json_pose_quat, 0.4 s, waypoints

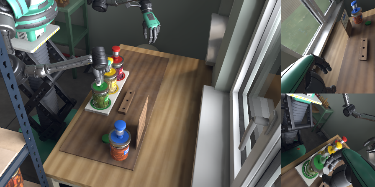R 444 -230 244, -1 5 -100, -33 94 5, 14, tips 15 33 124, 23 63 126, 6 60 124, -10 42 56, -22 41 51. L 578 160 268, 0 0 -100, -70 71 0, 38, tips 15 -20 124, 24 -73 125, 6 -73 125, -10 -40 66, -21 -39 60. Base. Camera 806 -1079 963, -14 74 -65, 97 25 7
{"right": {"position": [0.444, -0.230, 0.244], "rotation": [0.002, 0.169, -0.985, -0.024], "gripper": 0.014, "thumb": [0.015, 0.033, 0.124], "index": [0.023, 0.063, 0.126], "middle": [0.006, 0.060, 0.124], "ring": [-0.010, 0.042, 0.056], "little": [-0.022, 0.041, 0.051]}, "left": {"position": [0.578, 0.160, 0.268], "rotation": [0.001, -0.380, 0.925, 0.000], "gripper": 0.038, "thumb": [0.015, -0.020, 0.124], "index": [0.024, -0.073, 0.125], "middle": [0.006, -0.073, 0.125], "ring": [-0.010, -0.040, 0.066], "little": [-0.021, -0.039, 0.060]}, "base": [0.000, 0.000, 0.000]}

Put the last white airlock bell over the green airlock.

{"right": {"position": [0.421, -0.160, 0.262], "rotation": [0.002, 0.136, -0.990, -0.025], "gripper": 0.000, "thumb": [0.016, 0.043, 0.121], "index": [0.022, 0.054, 0.123], "middle": [0.006, 0.058, 0.123], "little": [-0.021, 0.040, 0.051]}, "left": {"position": [0.579, 0.159, 0.269], "rotation": [0.001, -0.379, 0.926, 0.000], "gripper": 0.039, "thumb": [0.015, -0.021, 0.124], "index": [0.024, -0.074, 0.125], "middle": [0.006, -0.072, 0.125], "ring": [-0.010, -0.040, 0.065]}}
